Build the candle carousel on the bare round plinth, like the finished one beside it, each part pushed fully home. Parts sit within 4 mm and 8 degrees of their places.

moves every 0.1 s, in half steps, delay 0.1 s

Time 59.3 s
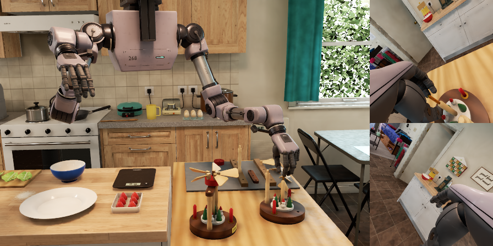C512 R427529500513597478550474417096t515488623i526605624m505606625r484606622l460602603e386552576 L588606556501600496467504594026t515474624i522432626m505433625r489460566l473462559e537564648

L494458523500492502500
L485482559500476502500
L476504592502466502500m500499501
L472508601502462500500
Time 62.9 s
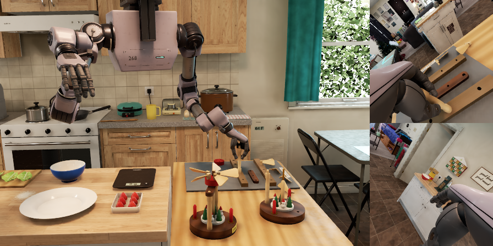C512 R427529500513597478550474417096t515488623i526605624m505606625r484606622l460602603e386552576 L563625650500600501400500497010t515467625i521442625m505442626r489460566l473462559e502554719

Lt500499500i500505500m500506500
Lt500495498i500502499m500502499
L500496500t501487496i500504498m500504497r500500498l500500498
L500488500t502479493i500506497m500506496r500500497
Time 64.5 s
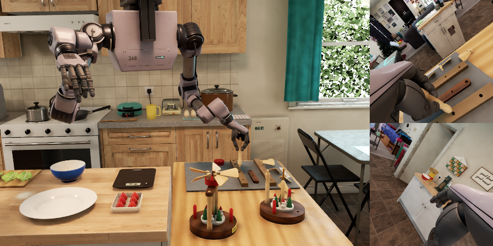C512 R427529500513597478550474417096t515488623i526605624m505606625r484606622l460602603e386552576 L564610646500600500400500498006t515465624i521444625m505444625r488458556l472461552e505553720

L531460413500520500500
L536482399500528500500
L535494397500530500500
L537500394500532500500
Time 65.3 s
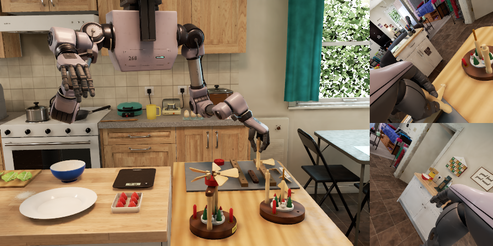C512 R427529500513597478550474417096t515488623i526605624m505606625r484606622l460602603e386552577 L578604605500600501407500537006t515465624i521444625m505444625r488457556l472460551e519568687

L537500396500530500500
L537498396498530500500
L536500399498530500500
L537500396500530498500
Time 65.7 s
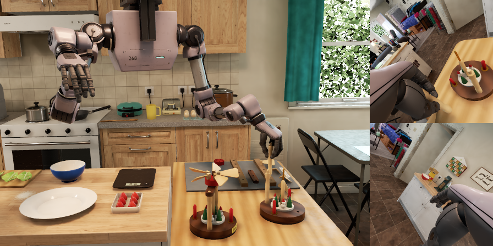C512 R427529500513597478550474417096t515488623i526605624m505606625r484606622l460602603e386552577 L586605584500600501418499557006t515465624i521444625m505444625r488457556l472460551e527569668

L535498397500530498500
L535498395498532500500
L535500397498530500500
L536508399500528500500
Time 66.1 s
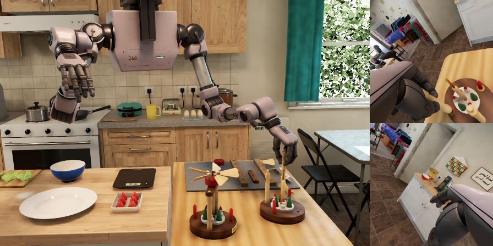C512 R427529500513597478550474417096t515488623i526605624m505606625r484606622l460602603e386552577 L594604562501600501432500573006t515465624i521444625m505444625r488457556l472460551e534564648

L534520401500526498500
L527548421498518498500
L516572450498508500500
L506572477
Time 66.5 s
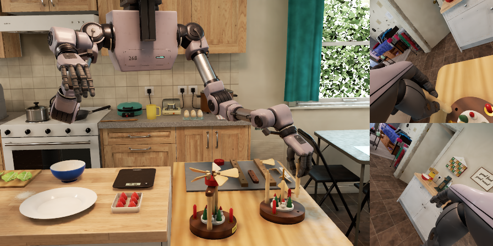C512 R427529500513597478550474417096t515488623i526605624m505606625r484606622l460602603e386552576 L600613546501600501443500582006t515465624i521444625m505444625r488457556l472460551e538556630

L501550492
L500528500
hold
hold
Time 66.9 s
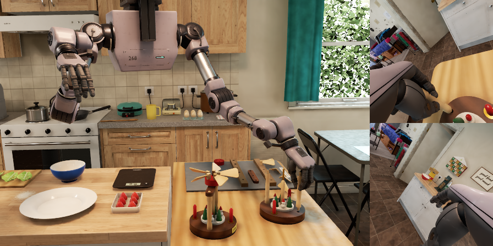C512 R427529500513597478550474417096t515488623i526605624m505606625r484606622l460602603e386552576 L600620544501600501442500582006t515465624i521444625m505444625r488457556l472460551e538554627

hold
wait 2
L498502502
L498504502
L498506500
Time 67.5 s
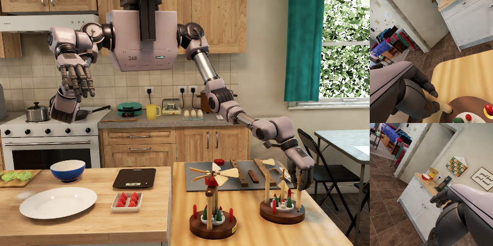C512 R427529500513597478550474417096t515488623i526605624m505606625r484606622l460602603e386552576 L600620545501600501442500582006t515465624i521444625m505444625r488457556l472460551e538554627

L500506498
L500506500
L500508502
L500508500
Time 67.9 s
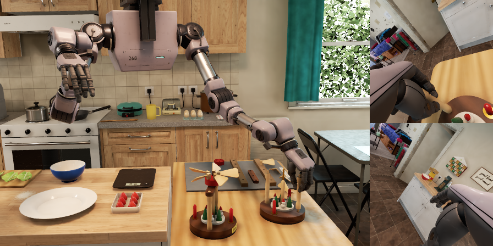C512 R427529500513597478550474417096t515488623i526605624m505606625r484606622l460602603e386552576 L600622545501600501442500582006t515465624i521444625m505444625r488457556l472460551e538554627

L500508500
hold
hold
hold
L498510504t503474489i499513494m500513493
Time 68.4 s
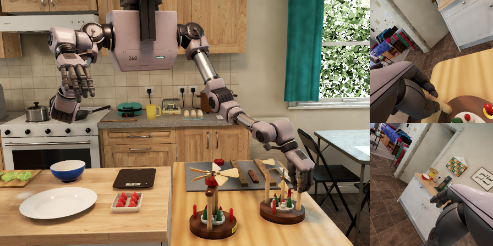C512 R427529500513597478550474417096t515488623i526605624m505606625r484606622l460602603e386552576 L600622544501600500442500582005t515465624i521444625m505444625r488457556l472460551e538554627

L496514504500500500500t503470486i499515493m500515491
L495518506i499515493m500516491
L493522509500500500500t504470486
L493524511
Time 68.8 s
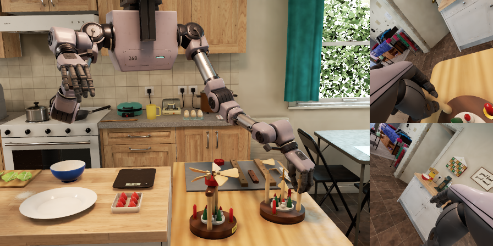C512 R427529500513597478550474417096t515488623i526605624m505606625r484606622l460602603e386552576 L600623544502600500442501582005t514464624i521445625m505444625r488457556l472460551e538554627

L493526511500500500500
L493528511
L491528513
hold
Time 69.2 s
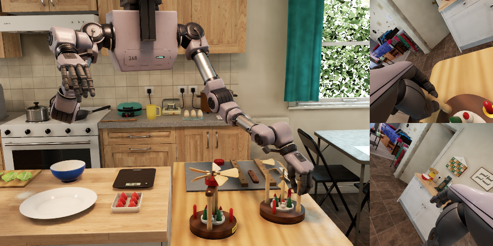C512 R427529500513597478550474417096t515488623i526605624m505606625r484606622l460602603e386552577 L600625545503600499443503582004t515464624i521445625m505444625r488457556l472460551e538555627

hold
L495514508
L496510504
L498506502
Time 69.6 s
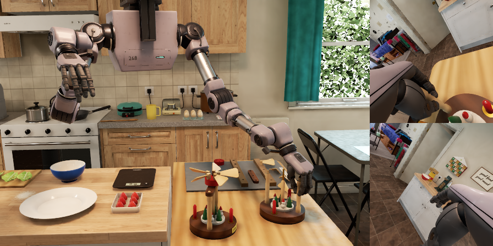C512 R427529500513597478550474417096t515488623i526605624m505606625r484606622l460602603e386552577 L600625545503600499443503582004t515463624i521444625m505443625r488457556l472460551e538554627

L500502502t503478491i499512495m500513493
L500502502t501492498i500504499m500505498
Lt500501500i500499500m500499500
hold
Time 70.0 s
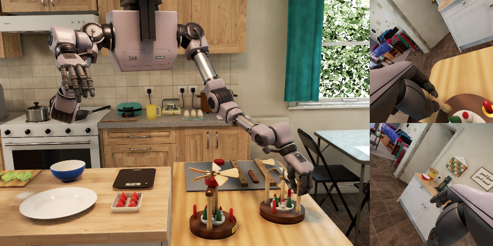C512 R427529500513597478550474417096t515488623i526605624m505606625r484606622l460602603e386552576 L600625545502600499443502582007t515465624i521443625m505443625r488457556l472460551e538554627

Li500499500m500499500
Lt500500499m500499500
Lt500502500i500498500m500497500
Lt500507500i501493500m500493500r500501503l500501502
Lt500509500i501488499m500490499r500501505l501502505
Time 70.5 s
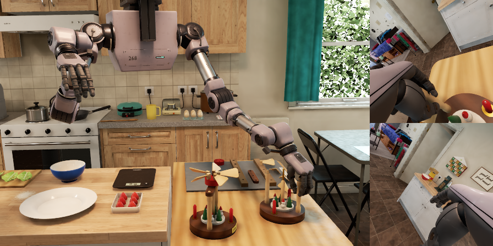C512 R427529500513597478550474417096t515488623i526605624m505606625r484606622l460602603e386552576 L600625545502600500443501582012t515467624i522441625m505439626r488457556l472460551e538554627

Li501492500m500494499r500501505l501503506
Lt500503500m500497500r500501505l500501505
Li500500501r500501504l500500504
L500498500r500501504
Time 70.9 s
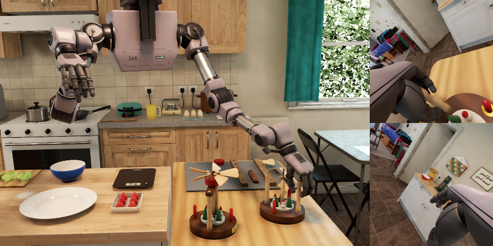C512 R427529500513597478550474417096t515488623i526605624m505606625r484606622l460602603e386552576 L600625545502600500442501582028t514475624i522431625m505432625r489459563l473462558e538554627

L500490500
L500480500r500501501
L500466500
L498452500
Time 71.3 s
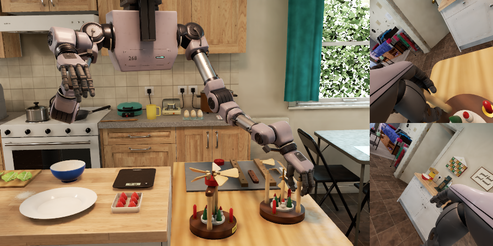C512 R427529500513597478550474417096t515488623i526605624m505606625r484606622l460602603e386552576 L600622545502600500442502582028t514475624i522432626m505431625r489460566l473462559e538555628

L498446500
L498444500
L498444500
L497446508
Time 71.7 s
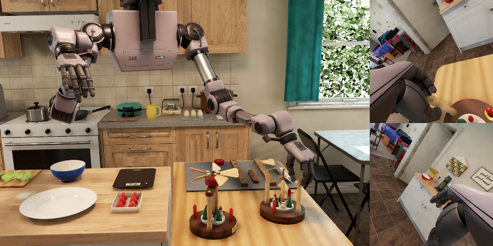C512 R427529500513597478550474417096t515488623i526605624m505606625r484606622l460602603e386552576 L599611545502600499442502582028t514475624i522432626m505431625r489460566l473462559e538557631

L490468545500490500500
L483488586500480500500t501502501i500498500m500498500
L475504610500474502500t501505501i500495500m500495500
L477502610500472502500
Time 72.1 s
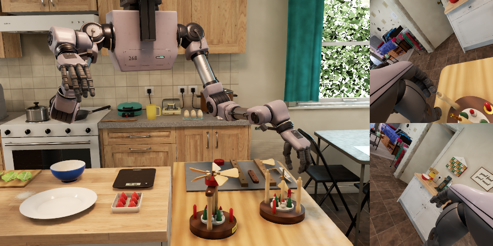C512 R427529500513597478550474417096t515488623i526605624m505606625r484606622l460602603e386552576 L597605557503600499435502576031t515476624i522430626m505430625r489460566l473462559e535564646

L477500606500472502500t500503500
L477502610500472502500
L477502610500474502500
L477502612502474500500
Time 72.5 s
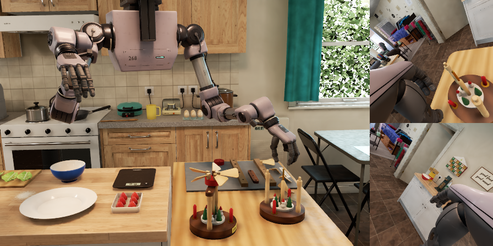C512 R427529500513597478550474417096t515488623i526605624m505606625r484606622l460602603e386552576 L592605579501600499422502562038t515480625i523427626m505426625r489460566l473462559e532568668

L475502610502472500500
L477504606500472502500
L477508608500472502500
L479516608502472502500
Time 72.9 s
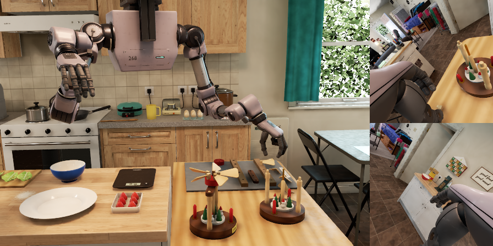C512 R427529500513597478550474417096t515488623i526605624m505606625r484606622l460602603e386552576 L587605601501600499411501546038t515480625i523427626m505426625r489460566l473462559e529565689

L478536600502472502500
L482556590500472502500
L483574580500472500500
L484584574500472500500
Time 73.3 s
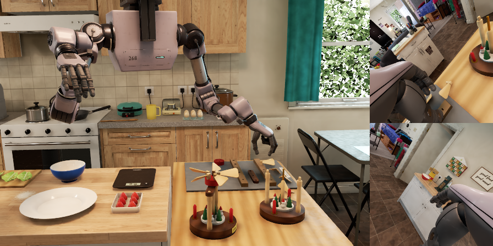C512 R427529500513597478550474417096t515488623i526605624m505606625r484606622l460602603e386552576 L583614622500600500404500527038t515480625i523427626m505426625r489460566l473462559e524561704

L483588566500472500500
L485588565500474500500
L486588567500474500500
L487582565500474502500
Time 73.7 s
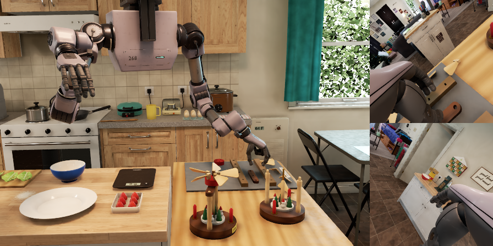C512 R427529500513597478550474417096t515488623i526605624m505606625r484606622l460602603e386552576 L579632636500600500400500507038t515480625i523427626m505426625r489460566l473462559e516561708

L491550539500484500500
L495518512500494500500
hold
hold
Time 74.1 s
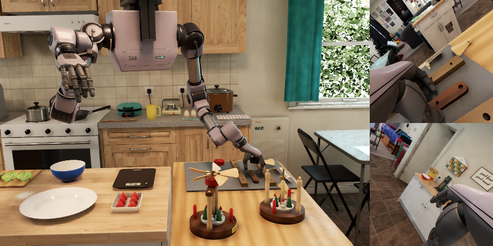C512 R427529500513597478550474417096t515488623i526605624m505606625r484606622l460602603e386552576 L578641643500600500400500497038t515480625i523427626m505426625r489460566l473462559e515561708

L502500500
hold
L502506500
L500518500
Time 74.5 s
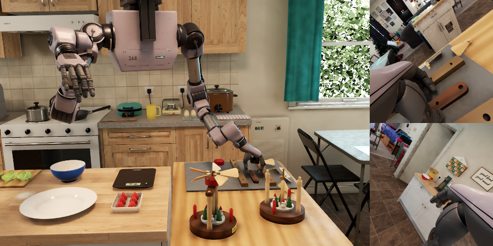C512 R427529500513597478550474417096t515488623i526605624m505606625r484606622l460602603e386552576 L578641643500600500400500498038t515480625i523427626m505426625r489460566l473462559e515561707

L500526502t500495500i500504500m500504500
L500524502t500493500i499506500m500505500
L500516502i499506500m500505500
Lt500494500i499506500m500505500
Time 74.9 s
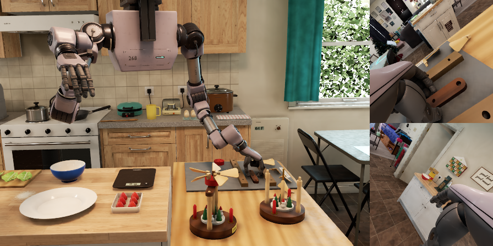C512 R427529500513597478550474417096t515488623i526605624m505606625r484606622l460602603e386552576 L578646643500600500400500498027t515474625i522432626m505431625r489460566l473462559e514562705

Lt500495500i499506500m500505500
Lt500494500i500504500m500505500
Lt500497499i500503499m500501500
L500502500t501489497i500506498m500504498r500500499l500500499
L500498500t502480494i499510497m500508497r500500497l500500497
L500492500t503474491i499513496m500510495
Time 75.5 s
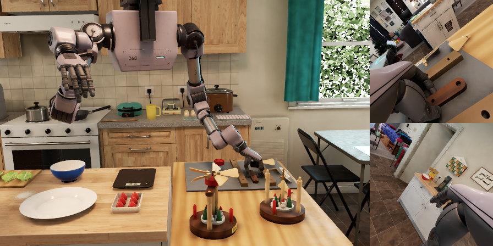C512 R427529500513597478550474417096t515488623i526605624m505606625r484606622l460602603e386552576 L578646643500600500400500498022t515472625i522436626m505435625r489460565l473462559e514562705

L502486500500500498500t503476492m500510496r500500497l500500498
L500480500t503476492i499514496m500511496r500500497l500500498
L500474500l500500498
L500470500r500500497l500500498
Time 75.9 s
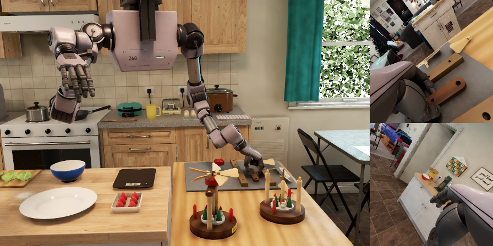C512 R427529500513597478550474417096t515488623i526605624m505606625r484606622l460602603e386552576 L578642643500600500400500498020t515471625i522436626m505435625r489460561l473462555e515561707

L502476500
L500488500r500499497l500499498
hold
hold
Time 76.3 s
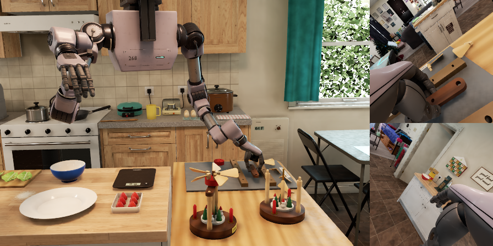C512 R427529500513597478550474417096t515488623i526605624m505606625r484606622l460602603e386552576 L578638643501600500400501498020t515471625i522436626m505436625r488459558l473461553e515560709

Lr500499499l500499498
L501494490500508500500
L503484470500522500500
L508474455500534500500r500499499
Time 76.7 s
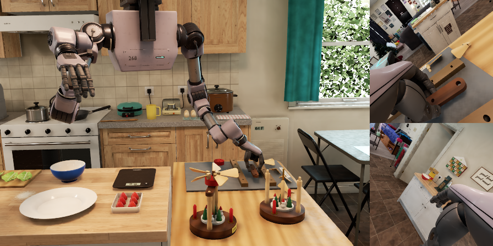C512 R427529500513597478550474417096t515488623i526605624m505606625r484606622l460602603e386552576 L578637640500600500400500504020t515471625i522436626m505436625r488458556l472460551e516560709

L510470449500538500500
L508470451500538500500
L506472449498538500500
L506472451498538500500
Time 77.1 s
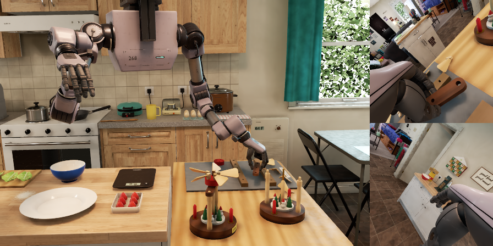C512 R427529500513597478550474417096t515488623i526605624m505606625r484606622l460602603e386552576 L580631630500600500405501531020t515471625i522436626m505436625r488457556l472460551e520560708

L508472451500538500500
L508470449500540500500
L508472449500540500500
L508472451500538500500
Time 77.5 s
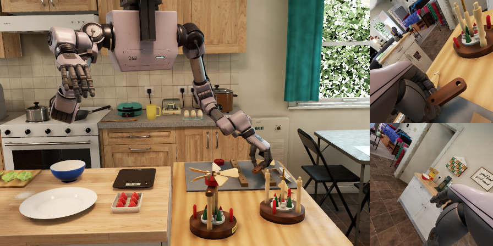C512 R427529500513597478550474417096t515488623i526605624m505606625r484606622l460602603e386552576 L582625619501600500418501557020t515471625i522436626m505436625r488457556l472460551e526560705

L508472451498538500500
L508470449498538502500
L508470451500538502500
L507476461500530500500
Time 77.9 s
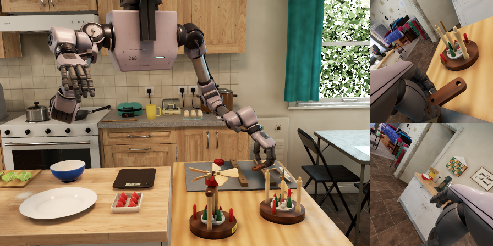C512 R427529500513597478550474417096t515488623i526605624m505606625r484606622l460602603e386552576 L583619609500600499436500577020t515471625i522436626m505436625r488457556l472460551e533560702

L502488480
L500498496
hold
hold
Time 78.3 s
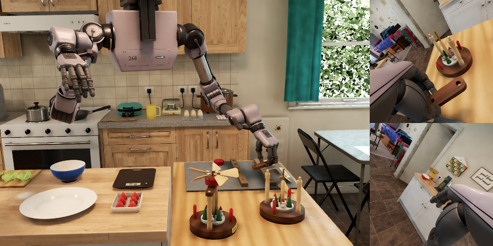C512 R427529500513597478550474417096t515488623i526605624m505606625r484606622l460602603e386552576 L583618607500600499441501581020t515471625i522436626m505436625r488457556l472460551e535560700

L500500500
hold
B497507492
B492520477
B486535459
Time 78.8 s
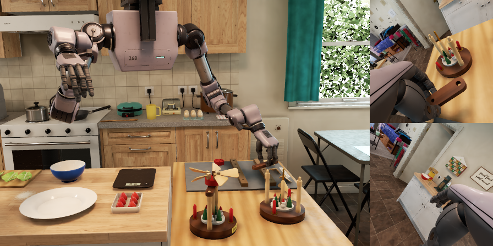C512 R425529503513597478548474416096t515488623i526605624m505606625r484606622l460602603e386552580 L584618605500600499443501582020t515471625i522436626m505436625r488457556l472460551e539560701

B482547445
B480554436
B479557433
B479555435
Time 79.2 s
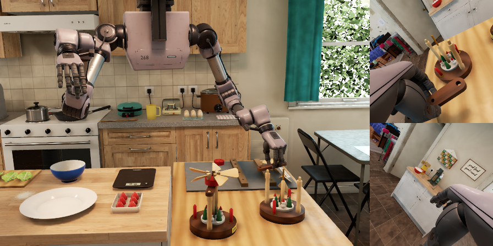C512 R416529525509597476532474409096t515488623i526605624m505606625r484606622l460602603e391552608 L591618598500600499458501591020t515471625i522436626m505436625r488457556l472460551e562560699

B481549442
B485540452
B490526469
B495512485
